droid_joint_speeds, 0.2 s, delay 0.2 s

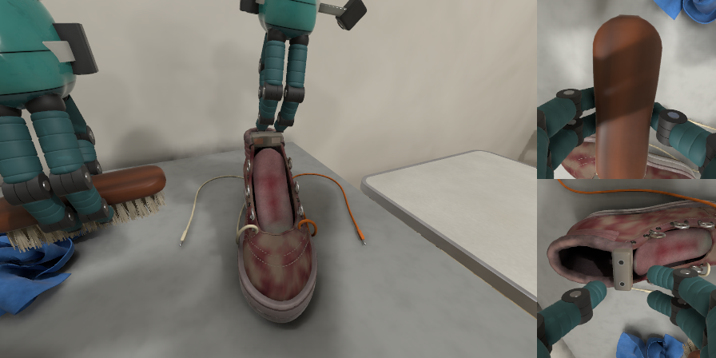R joints 85 48 -62 98 83 -87 -111, 499 -83 981, 15 13 -98, -99 3 -15, 32, tips 0 -25 145, 12 24 146, -12 24 146. L joints 80 50 -64 112 85 -92 -89, 404 104 937, 0 -3 -100, 97 24 0, 27, tips 0 21 144, 12 -23 146, -12 -23 146. Torso joints 480. Base. Head -12 30. Camera 196 -19 1060, 85 -18 -50, -21 -98 0

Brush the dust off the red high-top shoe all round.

[-0.07, -0.03, -0.04, -0.04, -0.08, 0.07, -0.02, 0.73, 0.000, 0.000, 0.000, 0.000, 0.000, 0.000, 0.000, 0.007, 0.001, 0.00, 0.00, 0.00, 0.00, 0.00, 0.00, 0.00, 0.90, 0.000, 0.000, 0.000, 0.000, 0.000, 0.000, 0.000, 0.000, 0.000, 0.000, 0.000, 0.000, 0.00, 0.00, 0.00]
